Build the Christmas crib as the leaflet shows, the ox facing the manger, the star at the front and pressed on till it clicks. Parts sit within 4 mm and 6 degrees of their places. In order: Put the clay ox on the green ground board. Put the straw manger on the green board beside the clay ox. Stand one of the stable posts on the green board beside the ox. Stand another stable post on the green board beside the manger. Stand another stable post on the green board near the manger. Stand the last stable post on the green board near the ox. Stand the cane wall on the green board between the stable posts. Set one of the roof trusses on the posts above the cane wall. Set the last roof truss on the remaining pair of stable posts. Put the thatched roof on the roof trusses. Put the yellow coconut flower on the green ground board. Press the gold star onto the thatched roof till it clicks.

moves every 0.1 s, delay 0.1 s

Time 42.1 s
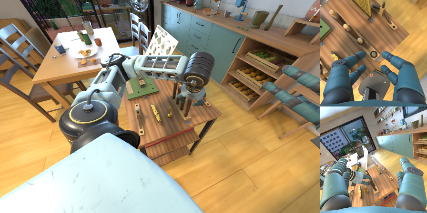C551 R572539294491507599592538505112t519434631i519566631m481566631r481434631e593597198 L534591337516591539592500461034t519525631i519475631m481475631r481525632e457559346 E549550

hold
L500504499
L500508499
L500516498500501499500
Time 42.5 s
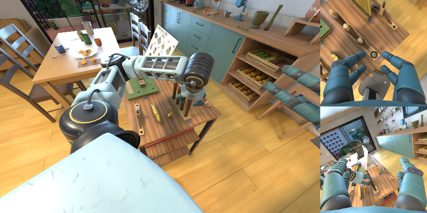C551 R572539294491507599592538505112t519434631i519566631m481566631r481434631e593597198 L534592337516591539592500461034t519525631i519475631m481475631r481525632e457560346 E549550

L499522498
L499525498
L499523499t500493500i500507500m500506500r500493500
L500517499t500497499i500503499m500502499r500497499
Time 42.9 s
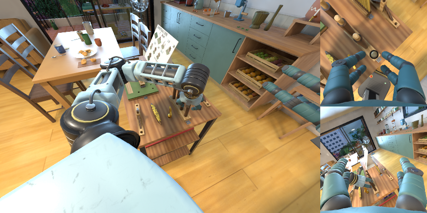C551 R572539294491507599592538505112t519434631i519566631m481566631r481434631e593597198 L534600336517591539592500461033t519525632i519475631m481475631r481525632e456562346 E549550

L500511499t500494498i500509497m500508498r500491497
Lt500494500i500506500m500505500r500494500
Lt500496500i500504500m500503500r500496500
L499500499t500497501i500502501m500502501r500497501
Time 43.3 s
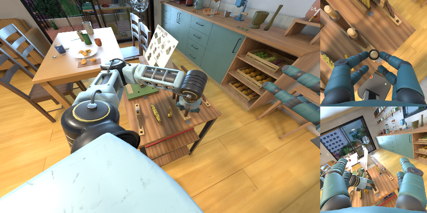C551 R572539294491507599592538505112t519434631i519566631m481566631r481434631e593597198 L534604336517591539592500460018t519518631i519483630m481482630r481517630e455563345 E549550

Lt500501500i500498500m500503500r500497500
hold
Lt500499500i500501500m500502500r500500501
Lt500495498i500507498m500504498r500495498
Lt500491497i500513496m500510497r500489496
Lt500499499i500502499m500501500r500498499
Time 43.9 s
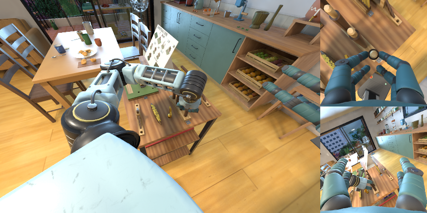C551 R572539294491507599592538505112t519434631i519566631m481566631r481434631e593597198 L534604336517591539592499460017t519516631i519483631m481486630r481513630e455563345 E549550

Lt500496499i500507498m500504499r500495499
Lt500492497i500512495m500507497r500493497
Lt500490497i500515495m500510496r500490496
L500496499i500515494r500491496
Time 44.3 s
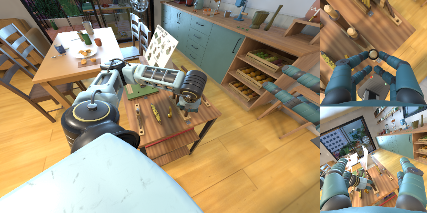C551 R572539294491507599592538505112t519434631i519566631m481566631r481434631e593597198 L534604336517591539592499460016t519516630i519484631m481491629r481507629e455563345 E549550

L499492499r500493497
L497485499500498500500
L493480499500496500500
L488474503500492500500
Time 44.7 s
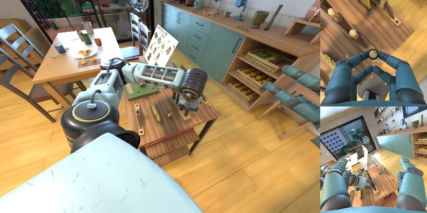C551 R572539294491507599592538505112t519434631i519566631m481566631r481434631e593597198 L534601336517591539592499461015t519515630i519484631m481493628r481505628e455562345 E549550

L483471506500488500500
L476468510500484500500
L471467512500480501500e487482500
L466467513500478501500e481478499
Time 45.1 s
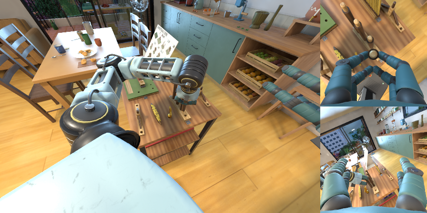C551 R572539294491507599592538506112t519434631i519566631m481566631r481434631e593597198 L527590339511591541597499476015t519515630i519484631m481492628r481505628e451557345 E549550

L462468514500477501500
L458473516500477500500
L455480519500477500500e467489489
L451489523500477501500e461491485
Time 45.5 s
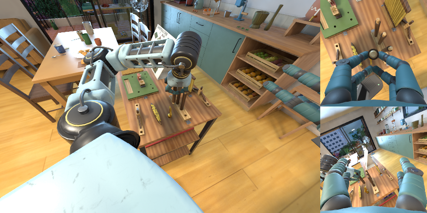C551 R572539294491507599592538506112t519434631i519566631m481566631r481434631e593596198 L515580344501591542600499500015t519515630i519484631m481492628r481505628e445552344 E549550

L449496525500477501500
L448502524500477501500
L449506522500478501500
L454507524500478501500
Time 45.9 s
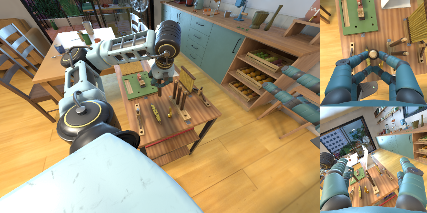C551 R572539295491507599592538506112t519434631i519566631m481566631r481434631e593597198 L495579354488591540595499530015t519515630i519484631m481492628r481505628e427550335 E549550

L459506528500477501500
L466504536500477501500
L470502542501478501500
L473502547501481501500
